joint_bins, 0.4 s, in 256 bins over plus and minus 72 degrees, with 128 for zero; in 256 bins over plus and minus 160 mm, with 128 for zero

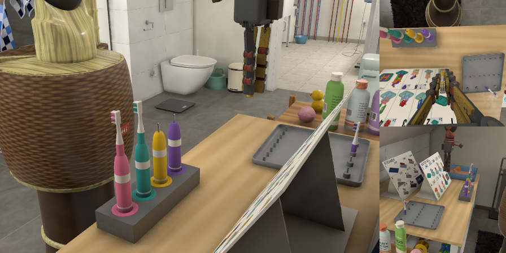R joints 10 3 47 78 1 52 -6, 588 -98 1045, 0 1 -100, 9 100 1, 11. Torso joints 281. Base. Camera 783 -811 1262, -39 84 -39, 91 42 0

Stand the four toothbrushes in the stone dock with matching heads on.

146 110 133 148 128 121 111 0 128 128 128 128
